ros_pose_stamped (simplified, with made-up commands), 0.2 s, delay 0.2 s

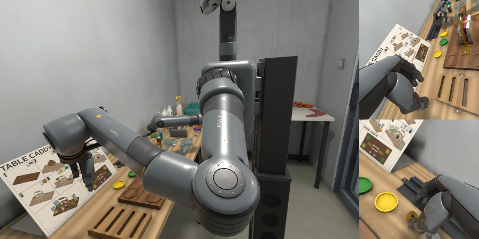R 575 -190 67, -1 21 -98, 97 25 4, 41, tips 17 18 124, 26 75 124, 6 76 124, -13 40 67. L 438 352 231, 0 -1 -100, -71 70 0, 34, tips 17 -21 123, 26 -72 125, 6 -72 125, -13 -40 67. Base. Camera 16 722 545, 30 -91 -27, -95 -29 -6
right_pose: {position: {x: 0.5750, y: -0.1895, z: 0.0666}, orientation: {x: -0.605, y: -0.789, z: -0.081, w: 0.070}}
right_gripper: {position: 0.0414}
right_thumb: {thumb_x: 0.0166, thumb_y: 0.0179, thumb_z: 0.1236}
right_index: {index_x: 0.0262, index_y: 0.0755, index_z: 0.1242}
right_middle: {middle_x: 0.0056, middle_y: 0.0762, middle_z: 0.1244}
right_ring: {ring_x: -0.0131, ring_y: 0.0404, ring_z: 0.0672}
left_pose: {position: {x: 0.4382, y: 0.3518, z: 0.2311}, orientation: {x: 0.387, y: -0.922, z: 0.002, w: 0.003}}
left_gripper: {position: 0.0343}
left_thumb: {thumb_x: 0.0167, thumb_y: -0.0214, thumb_z: 0.1231}
left_index: {index_x: 0.0258, index_y: -0.0724, index_z: 0.1252}
left_middle: {middle_x: 0.0056, middle_y: -0.0719, middle_z: 0.1248}
left_ring: {ring_x: -0.0131, ring_y: -0.0403, ring_z: 0.0665}
base: {forward: 0.0000, left: 0.0000, turn_left: 0.000}

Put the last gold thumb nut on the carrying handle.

right_pose: {position: {x: 0.5741, y: -0.1934, z: 0.0513}, orientation: {x: -0.605, y: -0.789, z: -0.081, w: 0.069}}
right_gripper: {position: 0.0417}
right_thumb: {thumb_x: 0.0166, thumb_y: 0.0171, thumb_z: 0.1234}
right_index: {index_x: 0.0261, index_y: 0.0755, index_z: 0.1241}
right_middle: {middle_x: 0.0056, middle_y: 0.0756, middle_z: 0.1250}
right_ring: {ring_x: -0.0131, ring_y: 0.0404, ring_z: 0.0673}
left_pose: {position: {x: 0.4381, y: 0.3515, z: 0.2310}, orientation: {x: 0.387, y: -0.922, z: 0.000, w: 0.004}}
left_gripper: {position: 0.0347}
left_thumb: {thumb_x: 0.0168, thumb_y: -0.0213, thumb_z: 0.1231}
left_index: {index_x: 0.0255, index_y: -0.0723, index_z: 0.1251}
left_ring: {ring_x: -0.0133, ring_y: -0.0402, ring_z: 0.0666}
